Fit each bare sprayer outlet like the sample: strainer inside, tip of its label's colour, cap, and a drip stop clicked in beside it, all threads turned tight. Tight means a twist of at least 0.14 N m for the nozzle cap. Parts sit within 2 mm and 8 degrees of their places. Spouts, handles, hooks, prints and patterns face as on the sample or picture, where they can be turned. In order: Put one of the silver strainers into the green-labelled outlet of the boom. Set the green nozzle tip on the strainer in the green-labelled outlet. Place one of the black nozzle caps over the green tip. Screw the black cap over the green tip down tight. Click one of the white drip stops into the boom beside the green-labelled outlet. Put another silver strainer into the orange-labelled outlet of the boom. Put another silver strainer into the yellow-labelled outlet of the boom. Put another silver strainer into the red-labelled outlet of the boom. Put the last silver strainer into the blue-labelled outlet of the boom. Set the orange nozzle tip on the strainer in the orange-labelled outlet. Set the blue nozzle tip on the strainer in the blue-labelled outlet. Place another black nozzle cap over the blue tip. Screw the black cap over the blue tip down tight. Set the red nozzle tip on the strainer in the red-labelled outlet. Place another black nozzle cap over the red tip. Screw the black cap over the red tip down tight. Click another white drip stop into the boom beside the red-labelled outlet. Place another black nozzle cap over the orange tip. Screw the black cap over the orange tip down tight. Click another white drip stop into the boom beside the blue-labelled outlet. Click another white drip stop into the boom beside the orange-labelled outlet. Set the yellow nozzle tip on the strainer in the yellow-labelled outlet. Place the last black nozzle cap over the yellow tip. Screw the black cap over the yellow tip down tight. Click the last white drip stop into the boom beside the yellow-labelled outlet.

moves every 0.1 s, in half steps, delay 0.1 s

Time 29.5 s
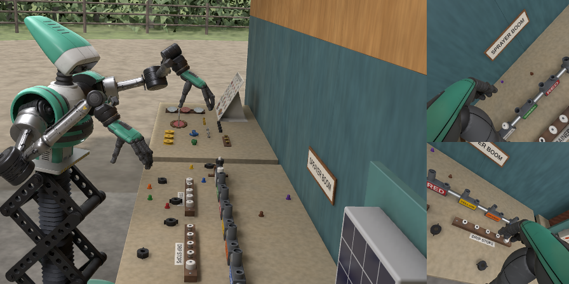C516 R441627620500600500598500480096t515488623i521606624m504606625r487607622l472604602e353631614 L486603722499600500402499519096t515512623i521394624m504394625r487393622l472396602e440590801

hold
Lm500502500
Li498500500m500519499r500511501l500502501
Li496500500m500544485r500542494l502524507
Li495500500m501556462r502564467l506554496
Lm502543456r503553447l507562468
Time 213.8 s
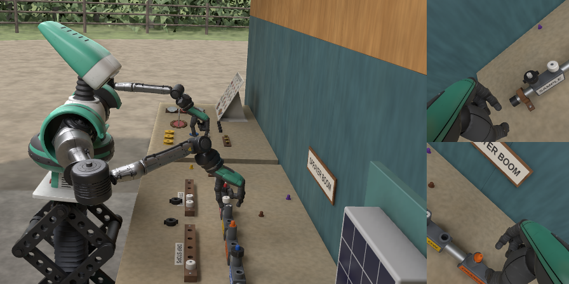C516 R519652604502600501599498517022t515521624i515573625m506543574r490540566l478539559e427617549 L491651788500600500400500495012t515472625i515434626m507456574r490460566l478461560e383601799

R499498501500498500500t500495500i500504500
R494492510500490500500i500505500
R487486526500482500500
R476486548500478500500
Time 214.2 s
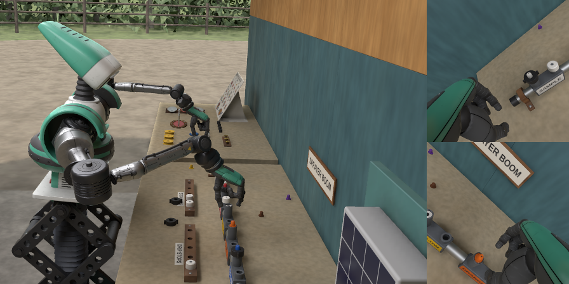C516 R519651605502600501598498519027t515518624i515576625m506543574r490540566l478539559e427616549 L491651788500600500400500495012t515472625i515434626m507456574r490460566l478461560e383601799

R466490569500474500500
R457496585500472500500
R453502595500468500500
R452508596499466501500
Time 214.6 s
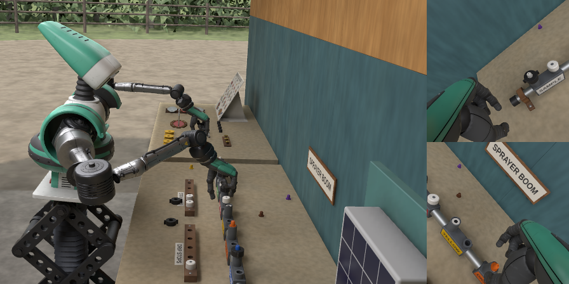C516 R512649619502600501593498537030t515516624i515578625m506544574r490540566l478539559e430617550 L491651788500600500400500495012t515472625i515434626m507456574r490460566l478461560e383601799

R452510596499464501500
R452514596500464500500
R452518594501462501500e537516528
R452520594501462501500
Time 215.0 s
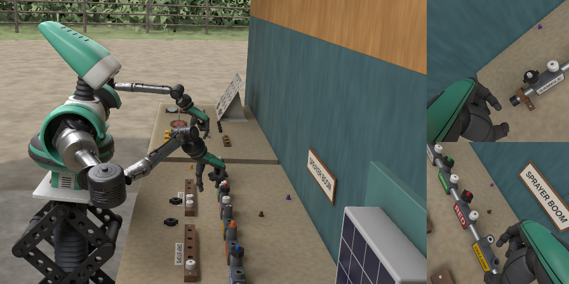C516 R502652639501600500581499559030t515516624i515578625m506544574r490540566l478539559e437622555 L491651788500600500400500495012t515472625i515434626m507456574r490460566l478461560e383601799

R453522595500462500500
R453526595500460500500
R454530593501460501500
R454534591501462501500
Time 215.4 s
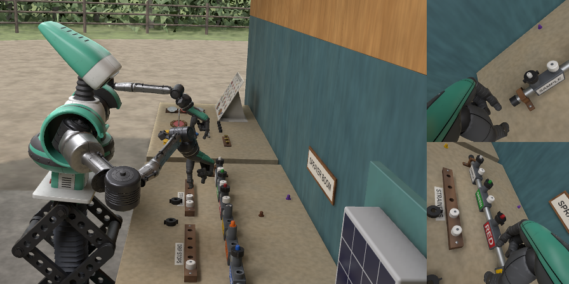C516 R492657659501600500561500579030t515516624i515578625m506544574r490540566l478539559e446626563 L491651788500600500400500495012t515472625i515434626m507456574r490460566l478461560e383602799

R456538589500462500500
R457542588500464500500
R457548585500466500500e530526559
R459554582500468500500
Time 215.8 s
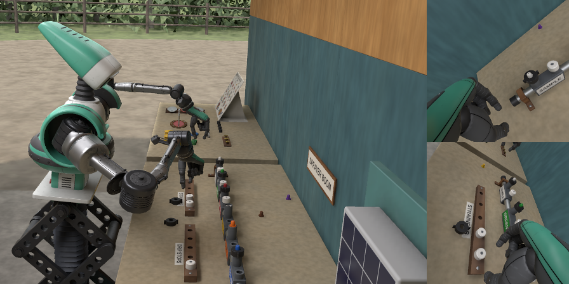C516 R483665678500600500536500593030t515516624i515578625m506544574r490540566l478539559e454633576 L491651788500600500400500495012t515472625i515434626m507456574r490460566l478461560e383602799

R462556576503468500500
R467554564503470500500 L500500500
R475548550500474500500
R482538535500478500500
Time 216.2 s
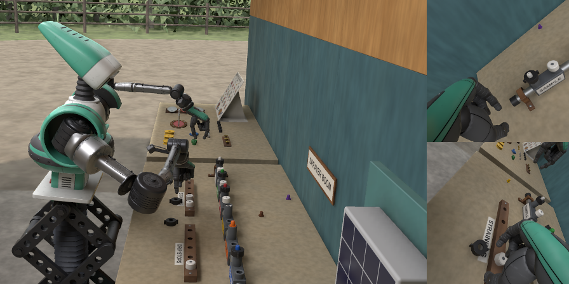C516 R475676694500600500514500599030t515516624i515578625m506544574r490540566l478539559e458639588 L491651788500600500400500495012t515472625i515434626m507456574r490460566l478461560e383601799

R489528522501482501500
R495514509
hold
hold
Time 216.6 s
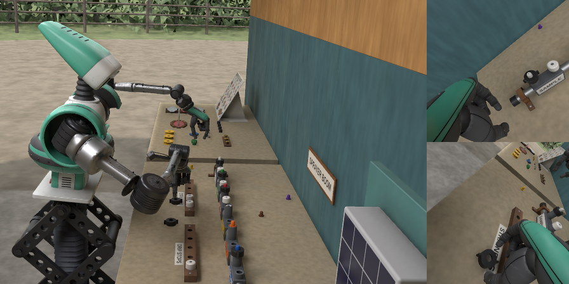C516 R472683700499600500501500600030t515516624i515578625m506544574r490540566l478539559e459642594 L491651788500600500400500495012t515472625i515434626m507456574r490460566l478461560e383601799

R503510505501500499500
R505520512
R503528511
R502528507
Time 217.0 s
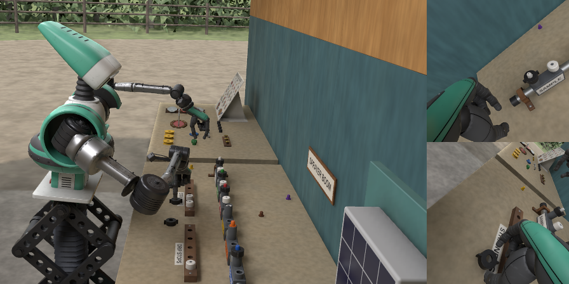C516 R473685701500600500501500600030t515516624i515578625m506544574r490540566l478539559e459643595 L491651788500600500400500495012t515472625i515434626m507456574r490460566l478461560e383601799

R500526503
R500518500t500504500i499498500
R500510500t500506500i499495500
R500504500i500495500
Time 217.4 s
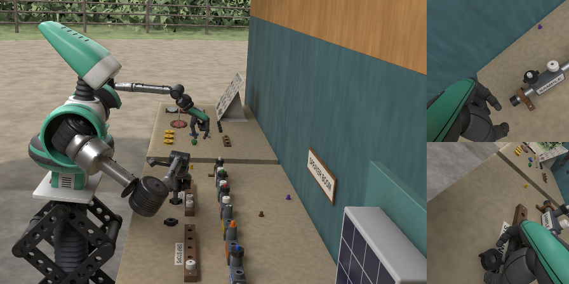C516 R473690702500600500501500600029t515517624i515578625m506544574r490540566l478539559e458645596 L491651788500600500400500495012t515472625i515434626m507456574r490460566l478461560e383601799

R500502500t500505500i500495500
R500502500t500504500i500496500
R500502500i500496500
R500502500t500499500i501500500
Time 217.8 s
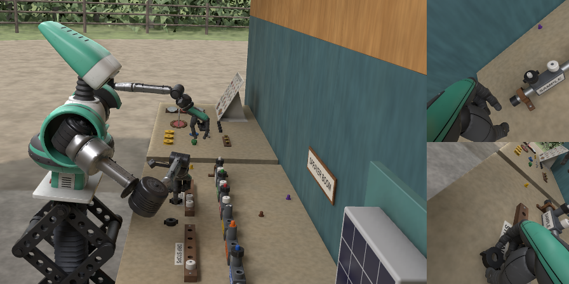C516 R473691702500600500501500600020t515523624i515573625m506543574r490540566l478539559e457645596 L491651788500600500400500495012t515472625i515434626m507456574r490460566l478461560e383601799

Rt501505499i501494499m500500499
Rt501512497i501488497m500500497r500500497l501501498
Rt502517496i502484496
Rm500500497l501501497
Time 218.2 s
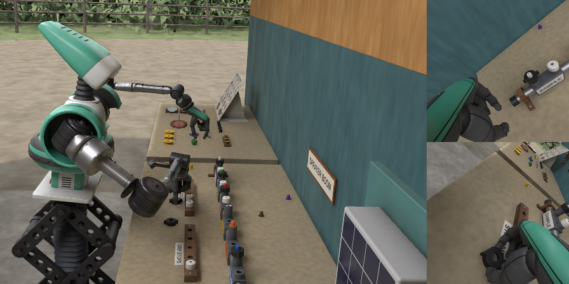C516 R473691702500600500501500600018t515524624i515571625m506543573r490540565l479539559e457645596 L491651788500600500400500495012t515472625i515434626m507456574r490460566l478461560e383601799

R500496500t501517496i502484497m500500497r500500497l501500497
R500486500500502500500t501516496m500500497
R500472497500506500500m500500497r500500497l500500498
R501450496500512500500m500500497r500500497l500500498
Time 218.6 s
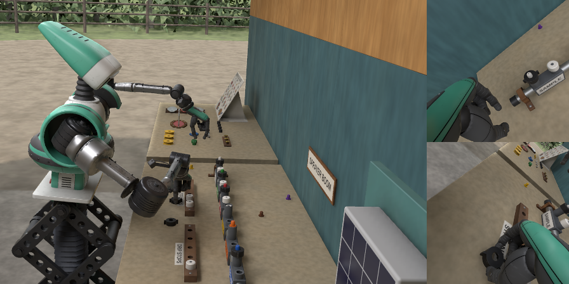C516 R473690702500600500502500600017t515525624i516571625m506544569r490540561l479539555e458645596 L491651788500600500400500495012t515472625i515434626m507456574r490460566l478461560e383601799

R502428491500518500500
R507412483500522500500t502516496m500500497r500501497l500501498e515462486
R513404474499526499500
R519404463499528499500
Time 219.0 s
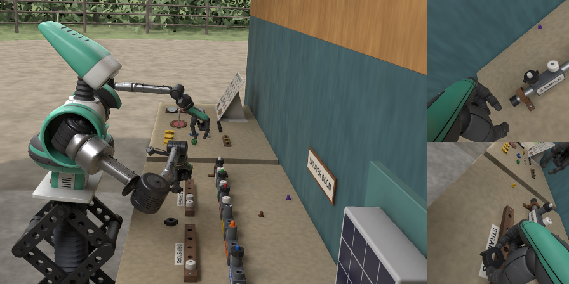C516 R474677700500600501514499599017t515525624i516571625m506544566r491540558l479540553e459640593 L491651788500600500400500495012t515472625i515434626m507456574r490460566l478461560e383601799

R523410453499530501500m500501498r499501499l500501499
R529418443499532501500
R533426436499532501500
R537436428500534500500r500501499l500501499
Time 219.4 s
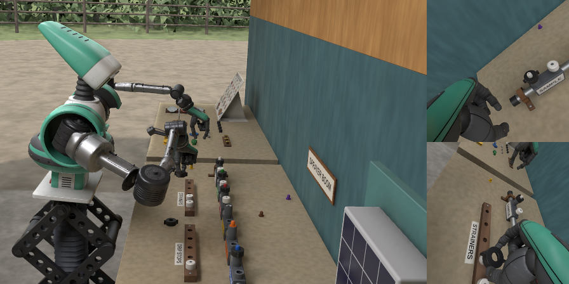C516 R479657691500600500535500594018t515525624i516571625m506544563r490542557l478541552e461632587 L491651788500600500400500495012t515472625i515434626m507456574r490460566l478461560e383601799

R541442421500536500500
R542452417499538501500
R543460415499538501500
R546468412499538499500e467472447
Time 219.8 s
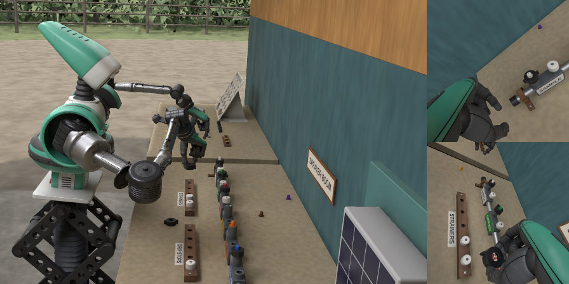C516 R487645674500600501558500581018t515525624i516571625m506545563r490542556l478542551e457626576 L491651788500600500400500495012t515472625i515434626m507456574r490460566l478461560e383601799

R547476408499538499500
R547484408500538500500
R548492406499538501500
R548498406499538501500
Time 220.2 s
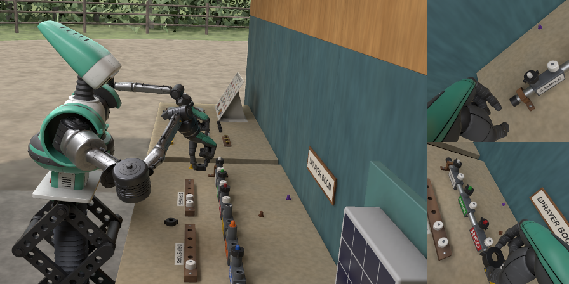C516 R497640655500600501578499562018t515525624i516571625m506545563r490542556l478542551e449621565 L491651788500600500400500495012t515472625i515434626m507456574r490460566l478461560e383601799

R548504406500538500500
R548514409499538499500
R548520409499536499500
R547528411500534500500
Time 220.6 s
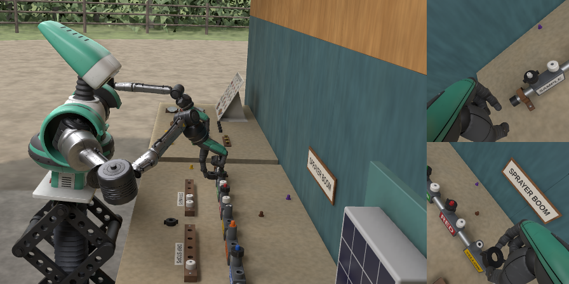C516 R507641636500600501592500538018t515525624i516570625m506545563r490542556l478542551e441620558 L491651788500600500400500495012t515472625i515434626m507456574r490460566l478461560e383601799

R546534412500534500500
R542544417499532501500
R539550423499530499500
R534552434499528499500e482500490
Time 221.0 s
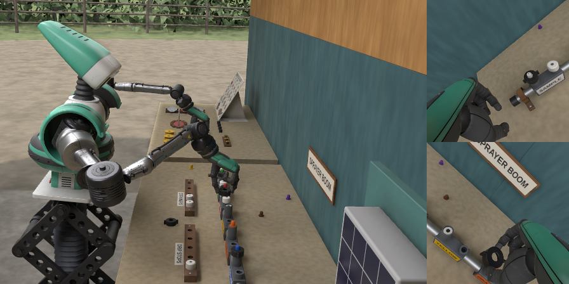C516 R517648617499600500599500515018t515525624i516570625m506545563r490542556l478542551e435620554 L491651788500600500400500495012t515472625i515434626m507456574r490460566l478461560e383601799

R528548447500524500500
R519538463500522500500
R511530475499520499500
R506514490
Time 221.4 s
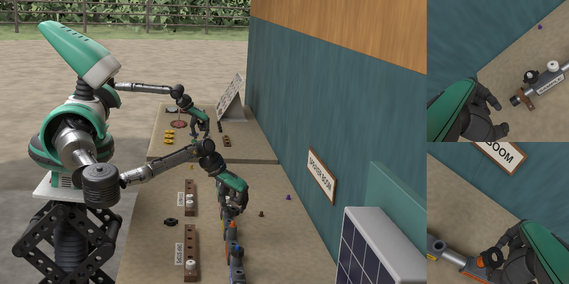C516 R523658605499600501600501496018t515525624i516570625m506545563r490542556l478542551e432621553 L491651788500600500400500495012t515472625i515434626m507456574r490460566l478461560e383601799

hold
R500498500500500500500
hold
R500500500
R497502503
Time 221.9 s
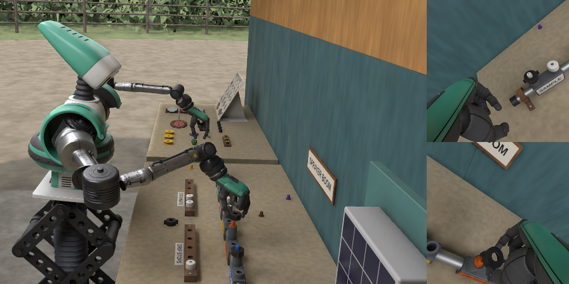C516 R524660604500600500600500491018t515525624i516570625m506545563r490542556l478542551e432621553 L491651788500600500400500495012t515472625i515434626m507456574r490460566l478461560e383601799

R496506507
R495506509
R495508509
R495508506
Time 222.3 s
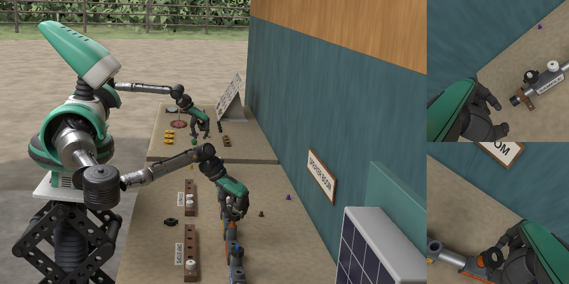C516 R523661605500600500600500491018t515525624i516570625m506545563r490542556l478542551e433622553 L491651788500600500400500495012t515472625i515434626m507456574r490460566l478461560e383601799

R496508504
R497510503
R499510501
R500510500
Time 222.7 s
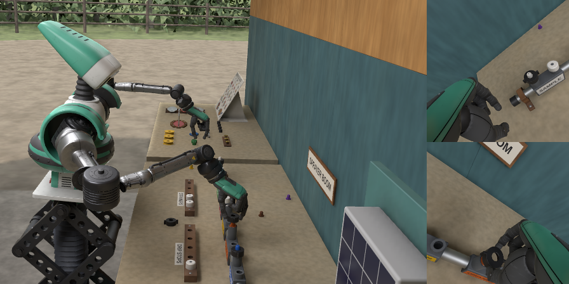C516 R522663606500600500600500491018t515525624i516570625m506545563r490542556l478542551e432622553 L491651788500600500400500495012t515472625i515434626m507456574r490460566l478461560e383601799

R500510500
R500510500
R500508500
R500508500
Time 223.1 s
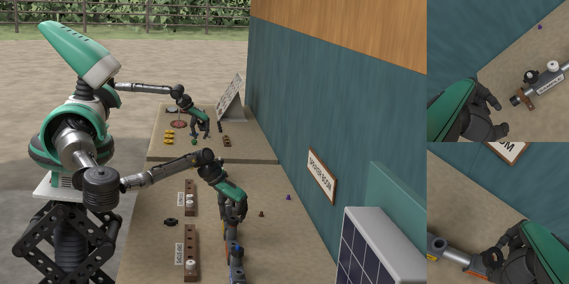C516 R522665606500600500600500491018t515525624i516570625m506545563r490542556l478542551e432623553 L491651788500600500400500495012t515472625i515434626m507456574r490460566l478461560e383601799

R500508500
R500510500
R500510500
R500510500
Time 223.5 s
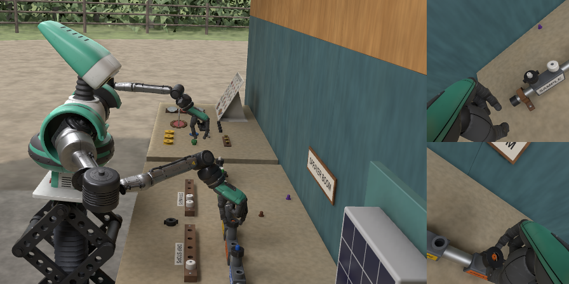C516 R522667606500600500600500491018t515525624i516570625m506545563r490542556l478542551e432623553 L491651788500600500400500495012t515472625i515434626m507456574r490460566l478461560e383601799

R500508500
R500508500
hold
hold
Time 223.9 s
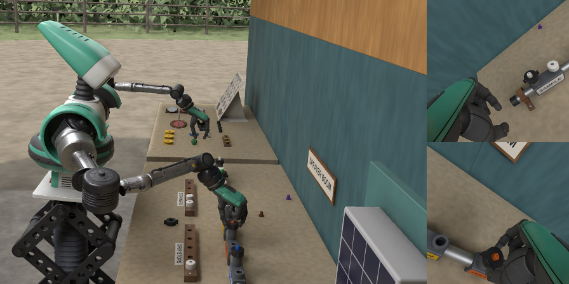C516 R522669606500600500600500491018t516524624i516570625m506545563r490542556l478542551e432624553 L491651788500600500400500495012t515472625i515434626m507456574r490460566l478461560e383601799

hold
R500502500500516500500
R500502500500530500500
R500502500500536500500
R500502500499538501500
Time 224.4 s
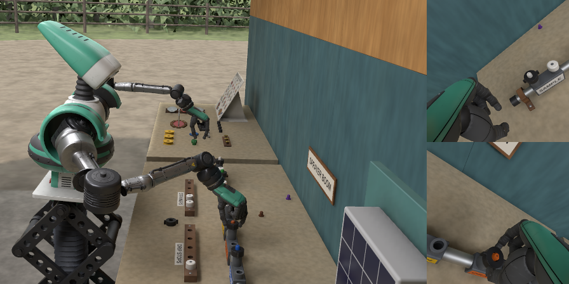C516 R522669606501600500598499481018t515524624i516570625m506545563r490542556l478542551e433625554 L491651788500600500400500495012t515472625i515434626m507456574r490460566l478461560e383601799

R500502500499538501500
R501502499500536500500t502512497i501488497
R501502499500522500500t501504499i500496499
Rt500499500i500501500
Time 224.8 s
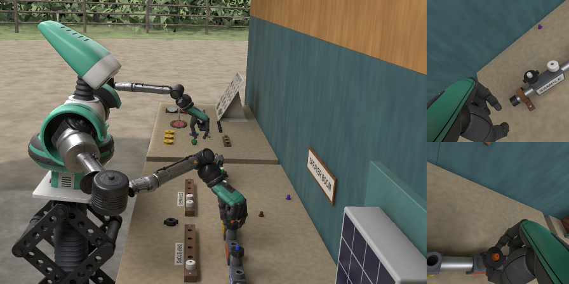C516 R522669606501600500590499457018t515524624i516570625m506545563r490542556l478542551e438627558 L491651788500600500400500495012t515472625i515434626m507456574r490460566l478461560e383601799

Ri500502500
R499502499t500499500i500502500
Rt500499500i500503500
R500500500500502500500t500494500i500506500m500500502r500499501l500499501
